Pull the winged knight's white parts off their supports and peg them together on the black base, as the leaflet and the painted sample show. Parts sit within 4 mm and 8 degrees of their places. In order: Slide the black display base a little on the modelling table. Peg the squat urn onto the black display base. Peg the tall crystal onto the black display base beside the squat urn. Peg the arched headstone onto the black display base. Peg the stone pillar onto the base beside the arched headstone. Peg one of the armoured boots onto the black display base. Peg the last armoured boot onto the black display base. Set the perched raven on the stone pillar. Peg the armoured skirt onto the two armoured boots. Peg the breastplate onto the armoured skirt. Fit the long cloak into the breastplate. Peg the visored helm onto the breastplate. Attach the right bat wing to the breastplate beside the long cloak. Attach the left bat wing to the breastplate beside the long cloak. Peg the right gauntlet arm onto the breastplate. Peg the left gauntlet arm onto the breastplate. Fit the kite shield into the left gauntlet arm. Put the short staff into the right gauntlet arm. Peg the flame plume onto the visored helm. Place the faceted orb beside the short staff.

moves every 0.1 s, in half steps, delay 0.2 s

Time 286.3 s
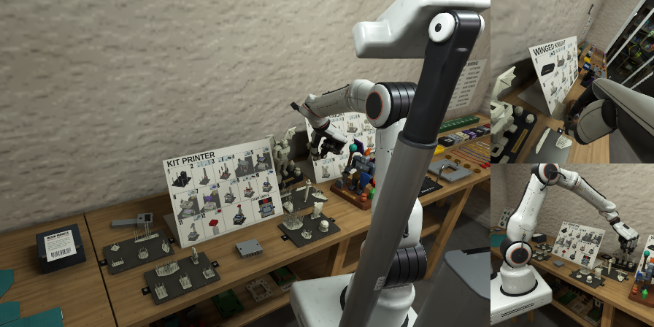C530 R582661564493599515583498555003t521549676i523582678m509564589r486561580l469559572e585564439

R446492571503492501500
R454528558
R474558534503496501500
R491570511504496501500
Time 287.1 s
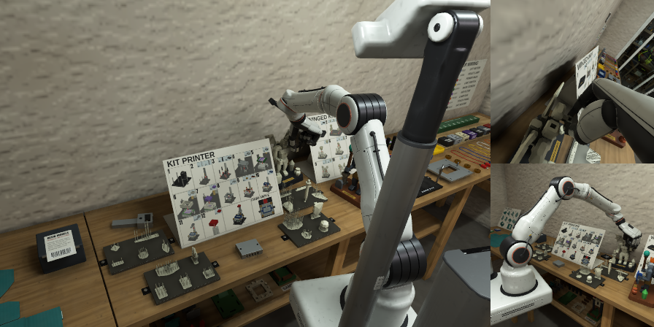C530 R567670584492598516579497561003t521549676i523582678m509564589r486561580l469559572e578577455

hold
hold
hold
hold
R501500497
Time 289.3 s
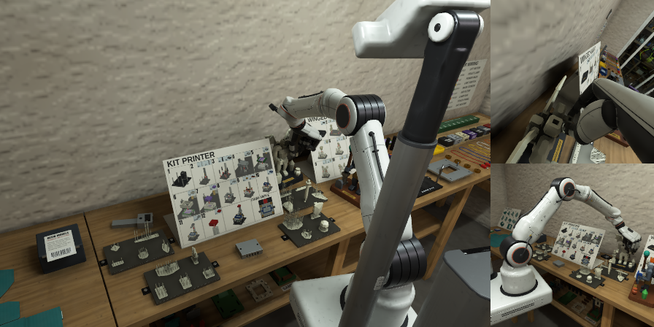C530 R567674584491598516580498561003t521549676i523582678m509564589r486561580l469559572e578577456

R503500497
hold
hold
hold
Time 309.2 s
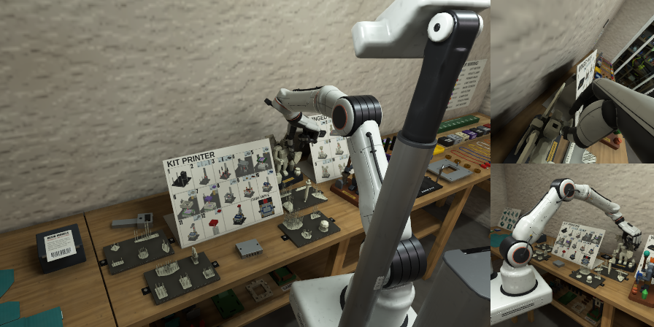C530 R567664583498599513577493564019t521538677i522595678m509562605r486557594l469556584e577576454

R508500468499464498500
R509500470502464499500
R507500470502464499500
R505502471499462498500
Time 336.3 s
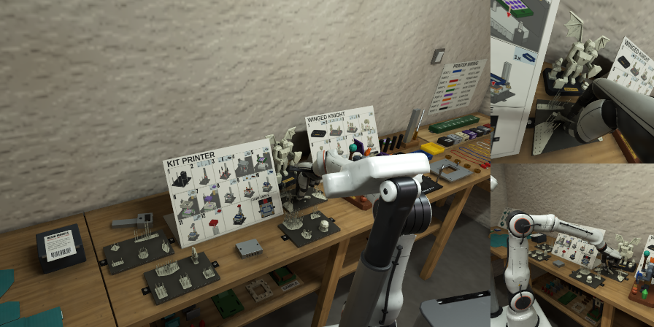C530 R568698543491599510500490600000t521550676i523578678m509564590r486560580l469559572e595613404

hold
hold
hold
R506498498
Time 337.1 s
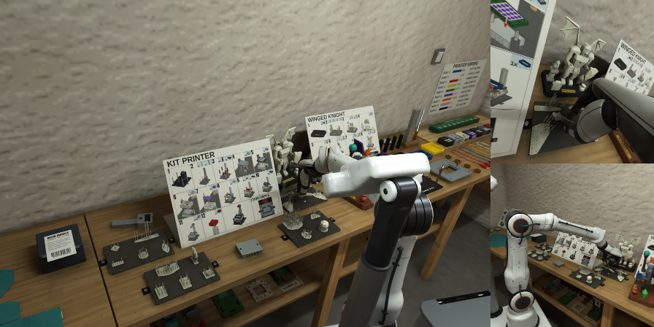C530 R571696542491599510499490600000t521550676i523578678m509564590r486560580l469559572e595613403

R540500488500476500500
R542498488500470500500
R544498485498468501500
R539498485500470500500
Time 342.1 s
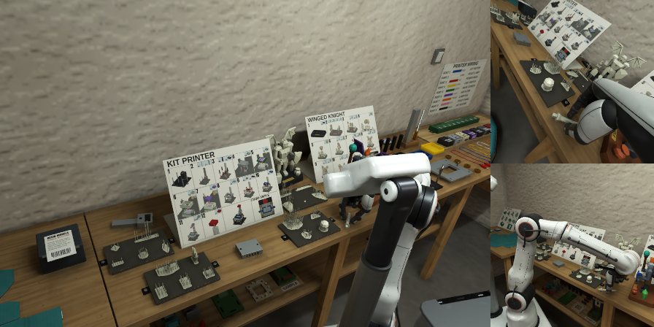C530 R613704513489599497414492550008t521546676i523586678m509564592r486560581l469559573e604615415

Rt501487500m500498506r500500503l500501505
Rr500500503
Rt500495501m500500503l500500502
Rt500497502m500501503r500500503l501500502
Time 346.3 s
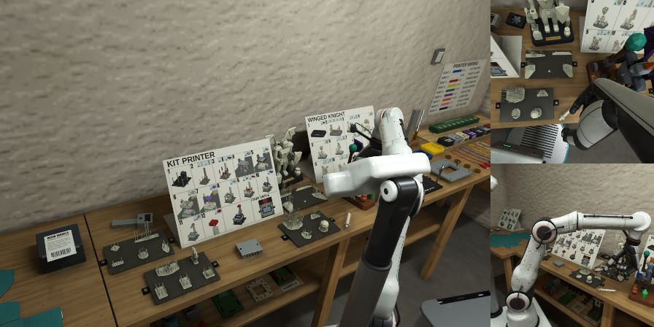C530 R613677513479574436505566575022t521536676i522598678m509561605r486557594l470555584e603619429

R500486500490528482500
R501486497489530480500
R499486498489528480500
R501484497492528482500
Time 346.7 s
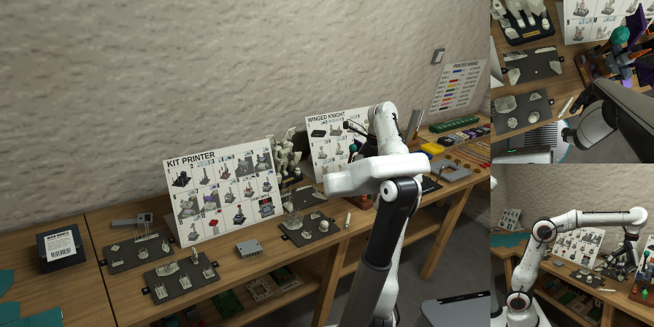C530 R613674513475573436531569566022t521536676i522598678m509561605r486557594l470555584e602619430

R501486497498528482500
R500486494504526480500
R499484490508526480500
R499486490513528481500
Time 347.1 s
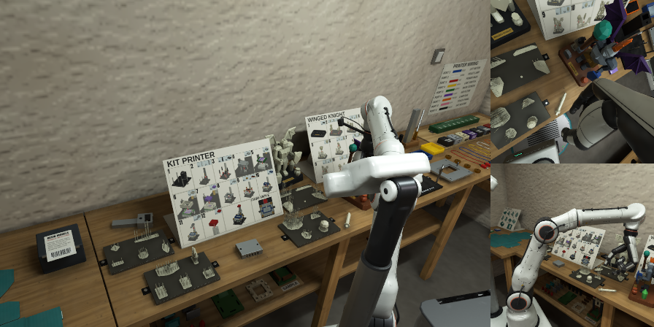C530 R613671513471575440554564554022t521536676i522598678m509561605r486557594l470555584e600618429

R496494489513528481500
R496502489513526481500
R496508489512526479500
R499510490512528479500
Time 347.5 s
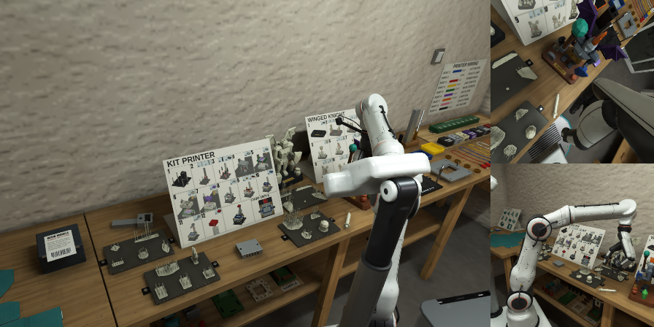C530 R612670512472585455575549545022t521536676i522598678m509561605r486557594l470555584e598616420

R497510491513528481500
R497510491513528481500
R495510491512526479500
R497510492514526478500
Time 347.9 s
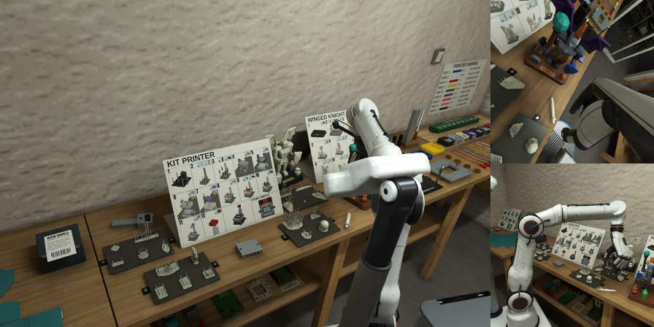C530 R612673511476592469589533531022t521536676i522598678m509561605r486557594l470555584e596614413

R497512492513528481500
R497512491513528483500
R495514491518524485500
R496512489523522488500
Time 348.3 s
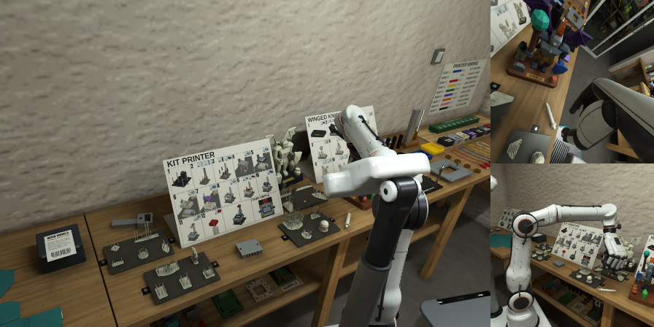C530 R612675510484597481597519516022t521536676i522598678m509561605r486557594l470555584e595613408

R498512488526520489500
R498514488528520490500
R496514489531518492500
R496514489531518492500
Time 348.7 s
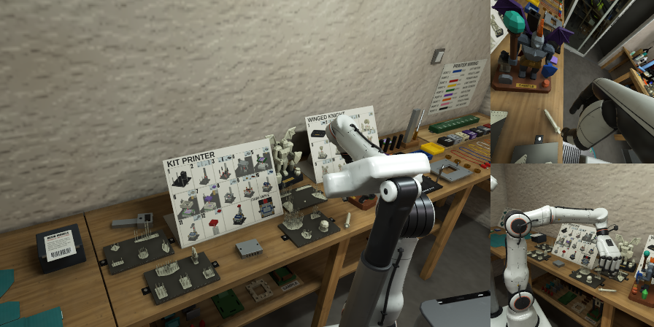C530 R611679509493600504600507501022t521536676i522598678m509561605r486557594l470555584e595613398

R497516491529520492500
R497518491529520492500
R497518491528520490500
R497518491528520490500
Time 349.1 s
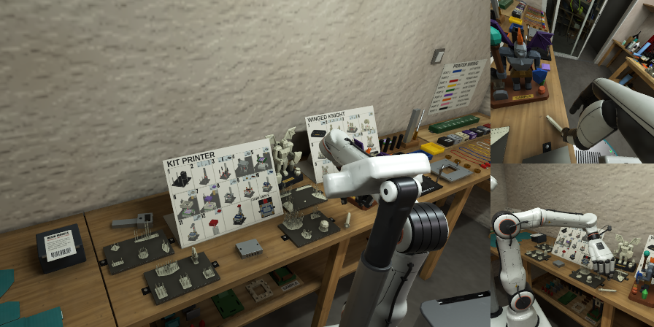C530 R611682509500597525599503489022t521536676i522598678m509561605r486557594l470555584e597613389

R497520491529520492500
R495522491529518492500
R496524493529518492500
R496526493529518492500
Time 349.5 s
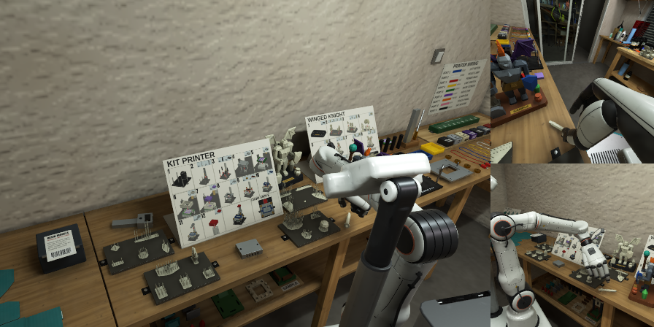C530 R610686508511589545597501475022t521536676i522598678m509561605r486557594l470555584e600614385

R498526494523516492500
R499522496515512495500
R500514500
hold
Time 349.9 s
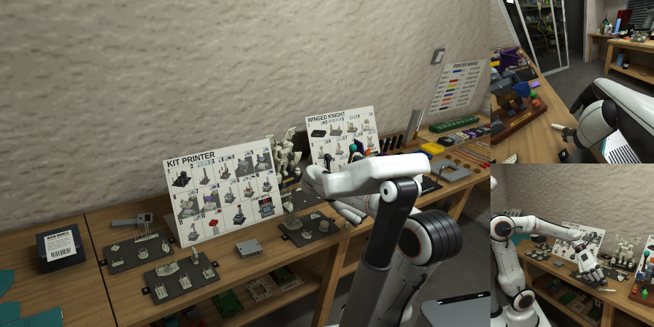C530 R610691507523577560593501463022t521536676i522598678m509561605r486557594l470555584e600614387

hold
hold
R499500498
B500499500
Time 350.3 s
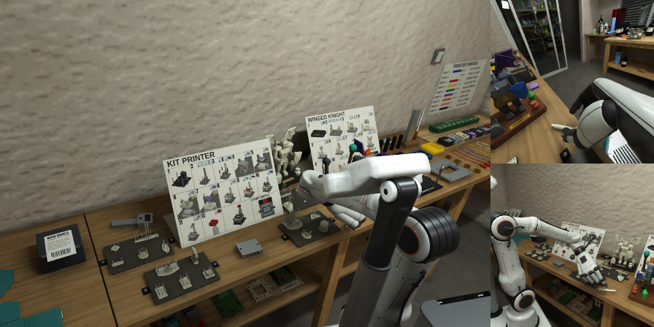C530 R610692507523576560593501463022t521536676i522598678m509561605r486557594l470555584e600614387

R497500499 B501498500
R497498497 B501498500
R495498498 B501497500
R494500496 B501496500
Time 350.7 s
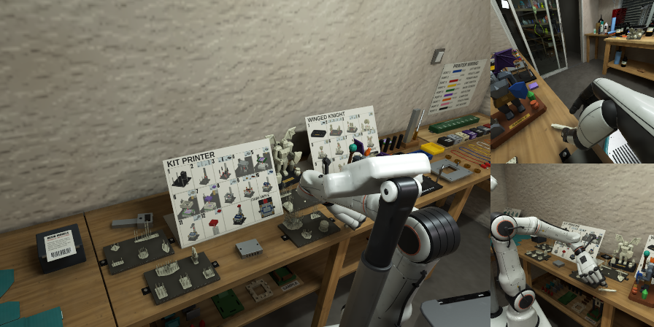C530 R610692507523576560593501463022t521536676i522598678m509561605r486557594l470555584e601614387

R494500496 B501496500
R492500494 B501495500
R489498493 B502494500
R489500493 B502494500
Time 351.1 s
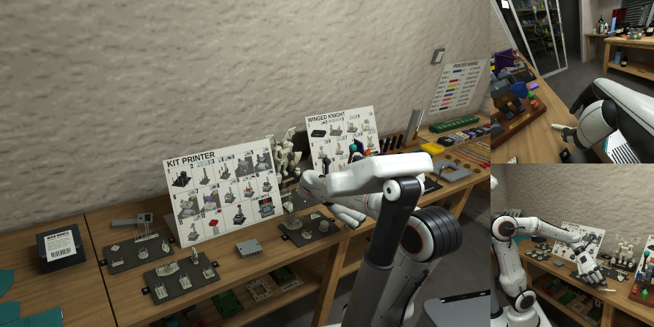C530 R610692507523576560593501463022t521536676i522598678m509561605r486557594l470555584e603614388

R489500493 B502493500
R487500492 B502493500
R487500492 B503492501
R484500491 B503491501
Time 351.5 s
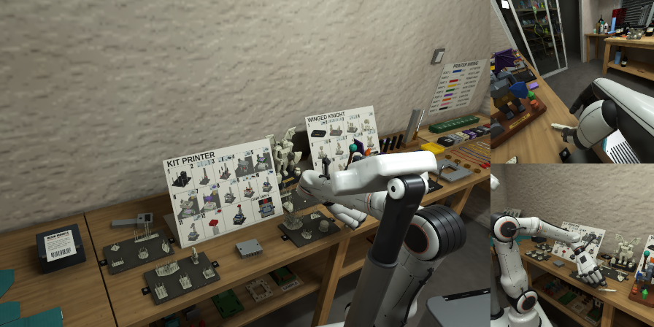C530 R610692507523576560593501462022t521536676i522598678m509561605r486557594l470555584e606614390

R484498491 B503490500
R484498491 B503490500
R482500489 B503490500
R481500487 B503489500
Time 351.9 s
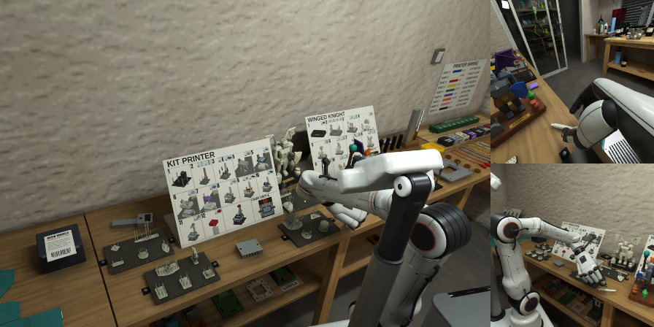C530 R609692507523576560593501463022t521536676i522598678m509561605r486557594l470555584e610614392

R481500487 B504489500
R479500488 B504488500
R477500489 B504487500
R478500486 B504487500
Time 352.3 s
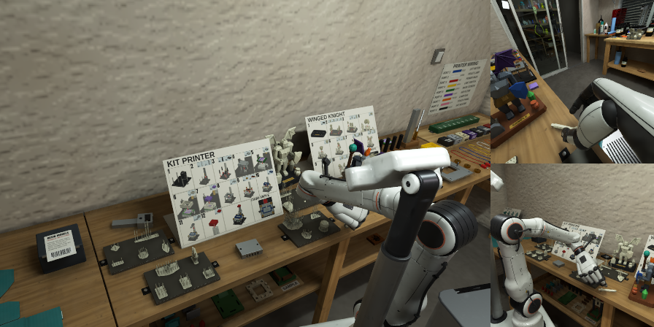C530 R609692507523576560593501463022t521536676i522598678m509561605r486557594l470555584e615614395

R478500486 B504487500
R476500485 B504486500
R474500486 B504486501
R474500486 B505486501
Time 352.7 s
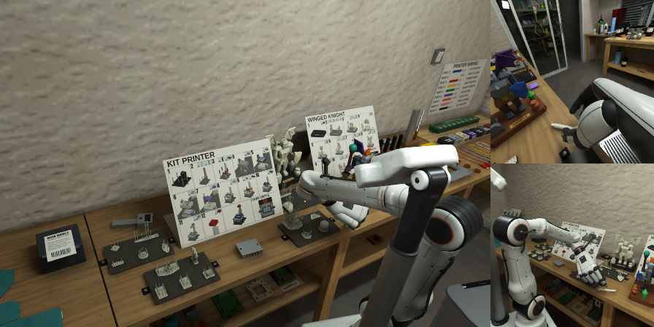C530 R609692507523576560593501463022t521536676i522598678m509561605r486557594l470555584e621614399

R473500484 B505485500
R473500484 B505484500
R476500485 B504484500
R471500484 B505484500
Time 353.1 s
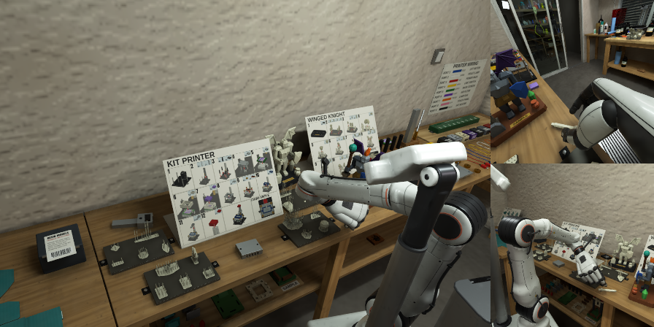C530 R609692507523576560593501463022t521536676i522598678m509561605r486557594l470555584e627613404

R471500482 B505484500
R471500484 B505484501
R473498484 B505484501
R473498482 B505484500
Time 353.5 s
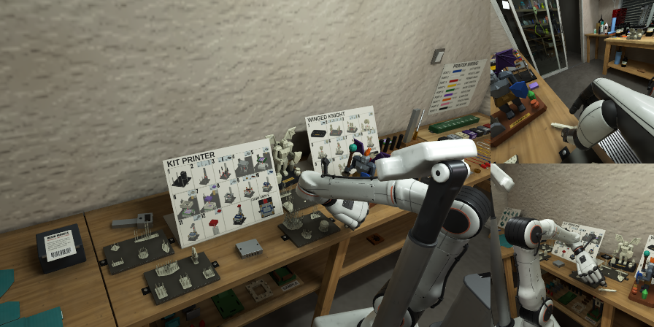C530 R609692507523576560593501463022t521536676i522598678m509561605r486557594l470555584e632613410

R471500482 B505483500
R471500482 B505483500
R471500484 B505483500
R471500482 B505483500
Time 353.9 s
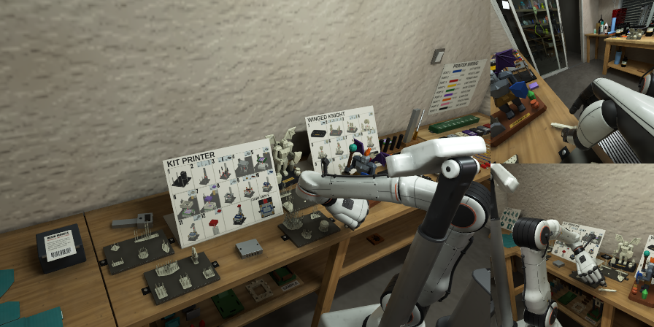C530 R609692507523576560593501463022t521536676i522598678m509561605r486557594l470555584e638613416

R471500482 B505483500
R471500482 B505484500
R471500482 B505483501
R471500484 B505483501
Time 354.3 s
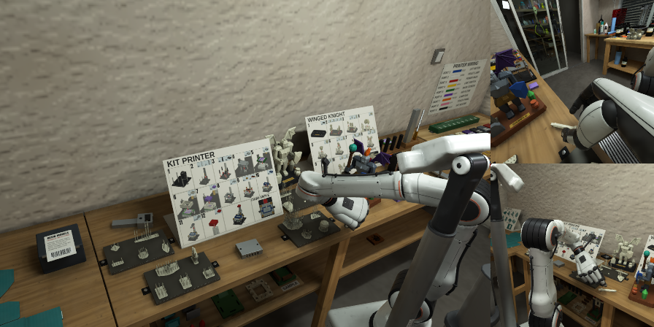C530 R608692506523576560593501463022t521536676i522598678m509561605r486557594l470555584e642613422

R473500482 B506483500
R471498484 B506484500
R471498484 B505484500
R473500484 B504484500
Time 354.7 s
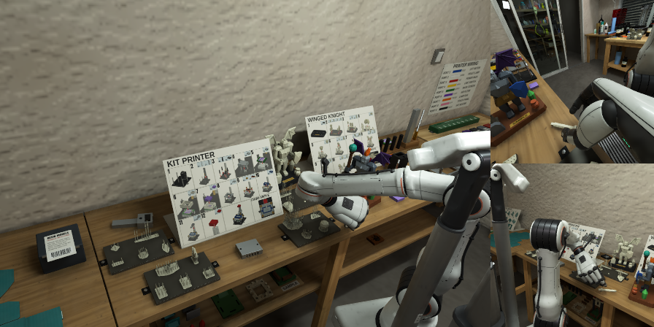C530 R608692507523576560593501463022t521536676i522598678m509561605r486557594l470555584e645613428

R473500482 B505484500
R473500484 B505484501
R474500486 B505485501
R476498485 B504485500
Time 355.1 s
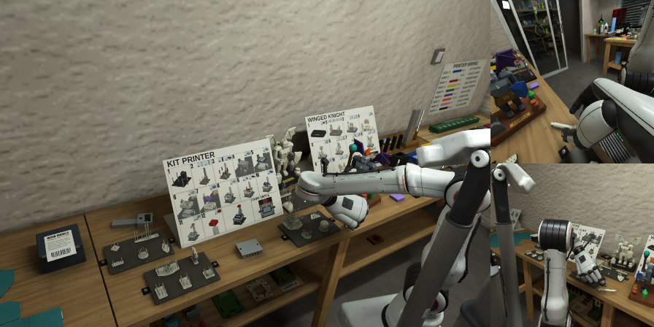C530 R608692507523576560593501463022t521536676i522598678m509561605r486557594l470555584e648613433

R476498485 B504486500
R476500485 B504486500
R476500485 B505486500
R478500486 B505486500
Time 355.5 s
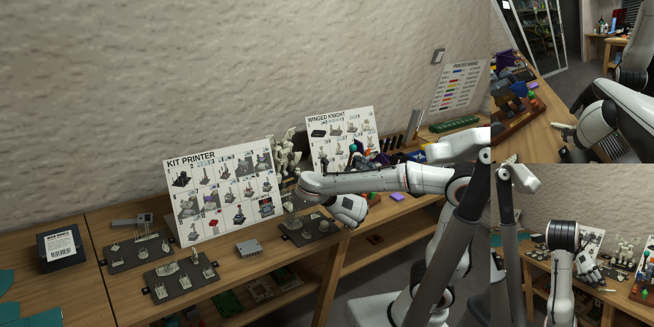C530 R608692506523576560593501463022t521536676i522598678m509561605r486557594l470555584e650613437

R478500486 B504487500
R478498486 B504487500
R479498488 B504488500
R482500489 B504488501
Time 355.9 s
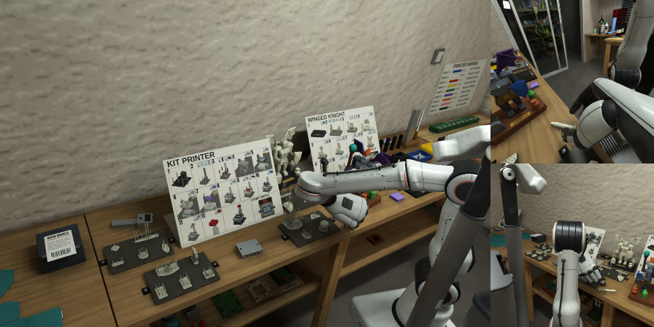C530 R608692506523577560593501463022t521536676i522598678m509561605r486557594l470555584e652613442

R481500487 B503489501
R483500489 B503489500
R484500491 B503490500
R486498490 B503491500
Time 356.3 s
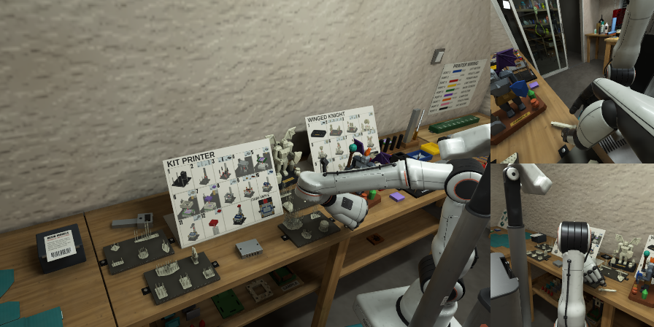C530 R608692506523577560593501463022t521536676i522598678m509561605r486557594l470555584e653614445

R486498490 B503491500
R487500492 B502492500
R487500492 B502492500
R489498491 B502493500
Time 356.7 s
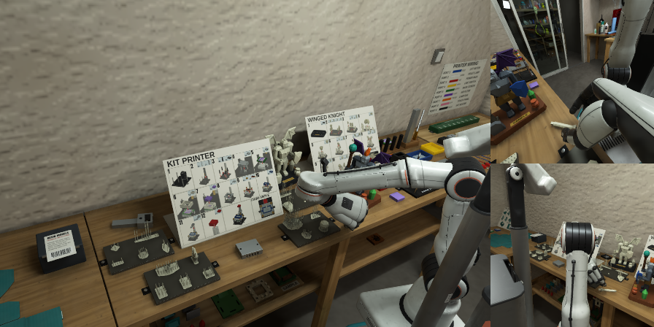C530 R608692506523577560593501463022t521536676i522598678m509561605r486557594l470555584e654614447

R492498494 B502493500
R492500496 B502494500
R492500494 B502495500
R494498494 B502496500
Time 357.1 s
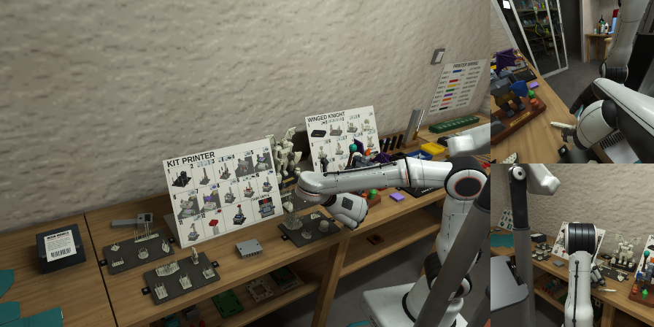C530 R608692506523577560593501463022t521536676i522598678m509561605r486557594l470555584e655615449

R494498496 B501496500
R497500497 B501497500
R499500498 B501497500
R499500498
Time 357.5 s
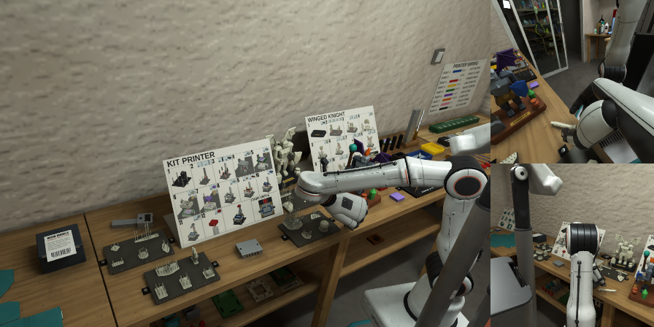C530 R608692506523577560593501463022t521536676i522598678m509561605r486557594l470555584e656615450

R500498500
hold
hold
R503502501
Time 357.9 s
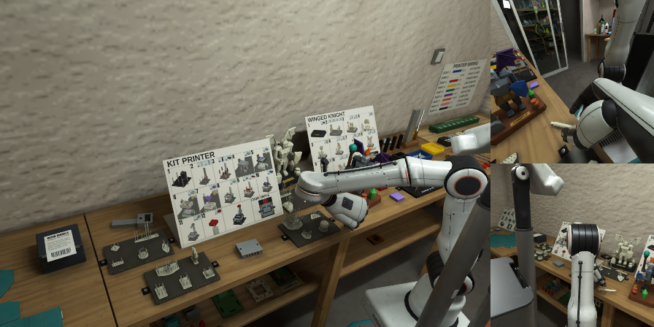C530 R607692506523577560593501463022t521536676i522598678m509561605r486557594l470555584e656615450

R507514502
R511528502
R512542504498500501500
R510548503
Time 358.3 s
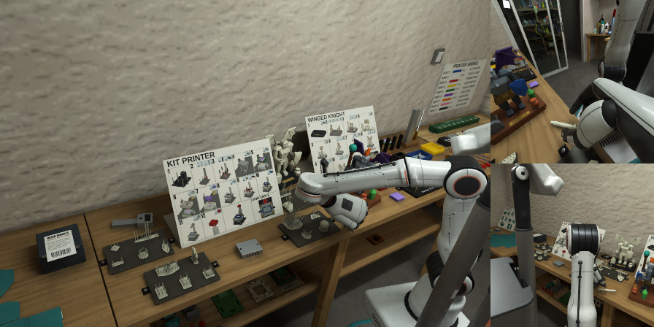C530 R608695507523577560593501463022t521536676i522598678m509561605r486557594l470555584e655615451

R506540500
R504528499
R502516499
hold
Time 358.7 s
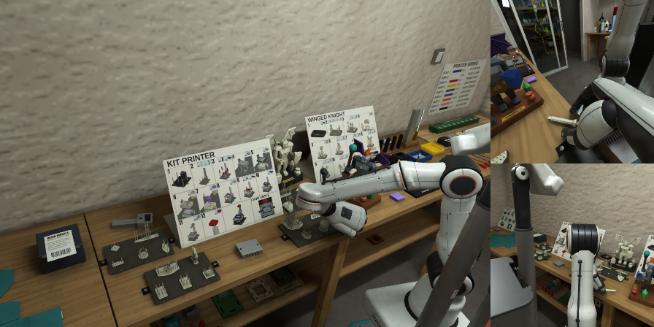C530 R610704507523577560593501463022t521536676i522598678m509561605r486557594l470555584e653616451

Rt499499500
Rt499504500i499495500
hold
Ri499494500
Rt499504500i499493499
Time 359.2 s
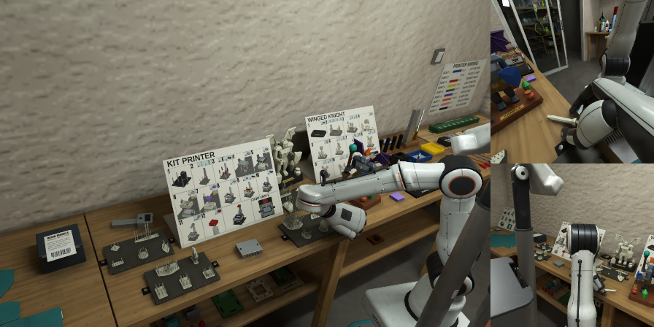C530 R610704507523577560593501463019t522539677i522596679m509561605r486557594l470555584e653616451

Rt499504500i499492499
Rt499504500i500492499
Rt499504500i500493500
Rt499504500i500493500
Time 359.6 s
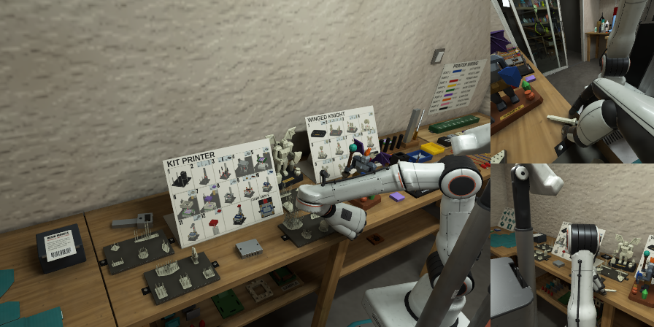C530 R609704507523577560593501463012t522543677i522590678m509561605r486557594l470555584e653616451

Rt499505500i500493500
Rt499505500i501491499
Rt499505500i501490499
Rt499505500i501493500
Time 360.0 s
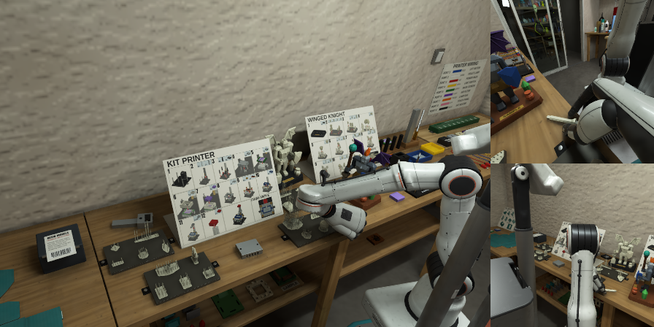C530 R609705507523577560593501463002t523548677i523582679m508562605r486557594l470555584e653616451

Rt498505500i500496500
Rt499506498i501494498m500500499r500500499l500500499
Rt500512496i502489495m501500496r500500496l500500497
Rt500517494i503484493m501500495l501500496
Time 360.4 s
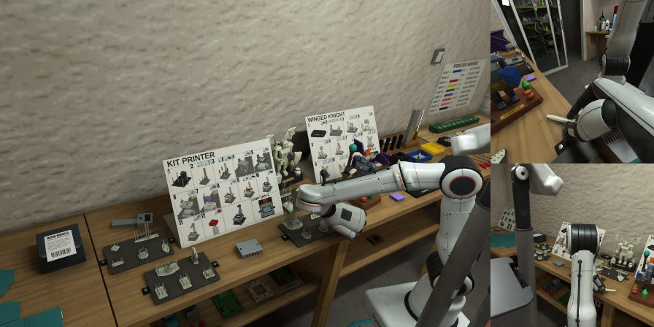C530 R609704507522577560593502463000t523550678i523579679m508562605r486557594l470555584e653616451

Rm500500495r500500496l501501496
Ri502485495m500500495r500500496l501501496
Rm500500496r500500496
Rm500500496r500501496l500501497
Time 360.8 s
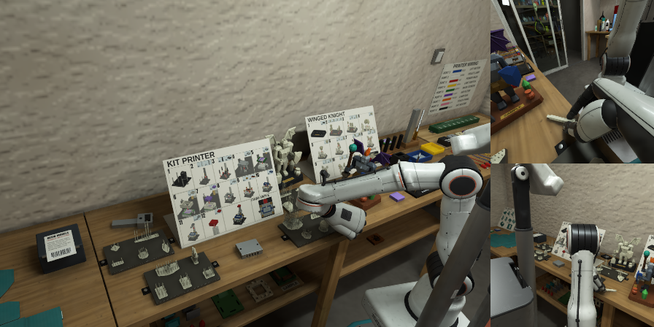C530 R609705507522577560593502464000t523550677i524577678m509562598r486557588l470556579e653616451

Rm500500496r500501496l500501497
R503490501
R503470501t500517494m500500496r499501496l500501497
R503452501t502515495i502487495m500501496l500501497
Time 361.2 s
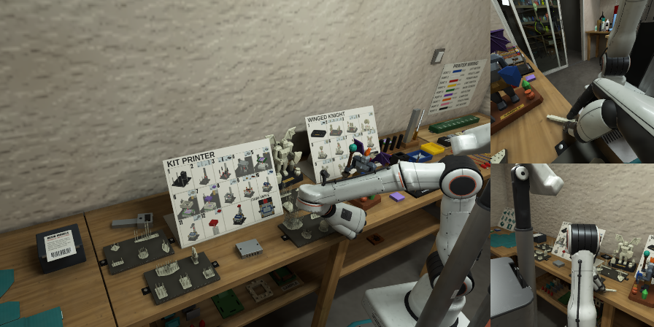C530 R609704507522577560593501463000t522551677i523577678m509562594r486557584l470558575e653616451

R502446499t503513496i502489496r499502497
R502458499t503514496i502487496m500502498l500501499
R501480502t503516495i502486495r500502499
Rt503517495i502485495r500502499
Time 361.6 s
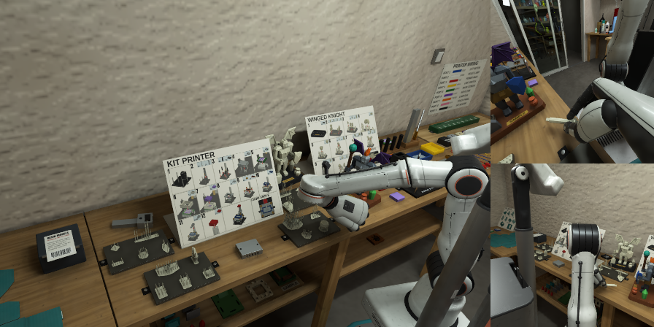C530 R610694507522578559593501464000t521551676i523577678m509564589r486559580l469559572e657615450

hold
Rt504516495
hold
R502498499
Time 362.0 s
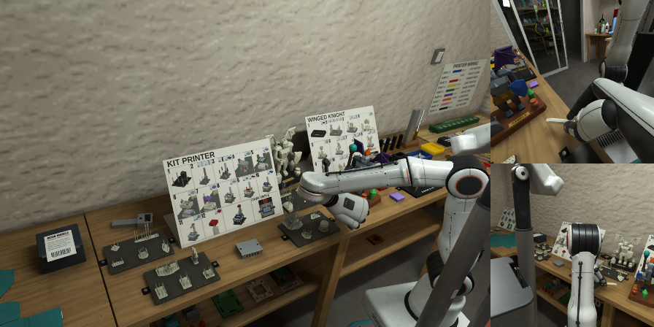C530 R609694507522577559593501463000t521552676i523577678m509564589r486561579l469559572e657615450

R503498501
hold
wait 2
R495488510489490499500
R487476519479478501500
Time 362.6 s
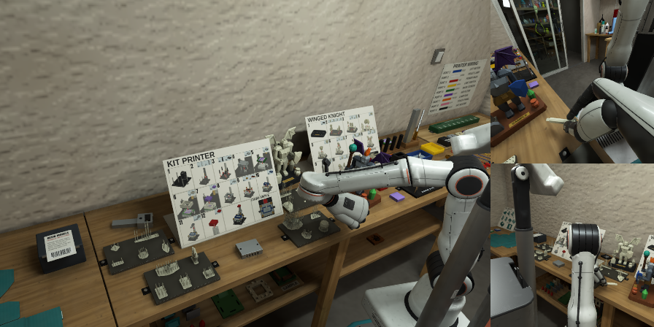C530 R610694508522577559593501463000t522552676i523577678m509564589r486561579l469559572e657615450

R485472524475474502500
R485478524475474502500t503513496i502488495
R483480525475474502500t503508497i501493497
R483482525475474502500t503507498i501495498
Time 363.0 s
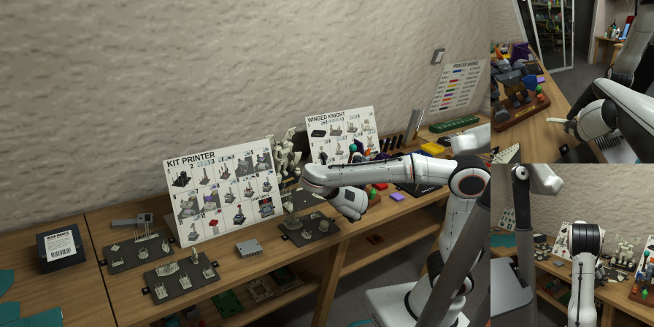C530 R606690511514586550598497478000t522552676i523577678m509564589r486561579l469559572e660614450

R485482524475474502500
R485482524475472502500
R486484522476472504500
R487484523476474504500
